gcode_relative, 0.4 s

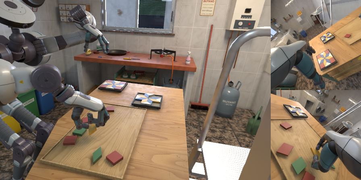R 789 -338 51, 3 2 -100, 90 43 4, 11, tips 25 35 134, 27 78 135, 9 55 80. L 549 219 245, 0 0 -100, -100 0 0, 119, tips 22 14 152, 30 -130 154, 6 -130 154. Camera 1055 -839 445, -19 90 -38, 97 22 4

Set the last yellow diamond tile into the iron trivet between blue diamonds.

T1 G91 G1 X34.1 Y86.3 Z7.8 A0.3 B-0.4 C-5.4 S0.0
T2 G91 G1 X0.1 Y0.0 Z0.0
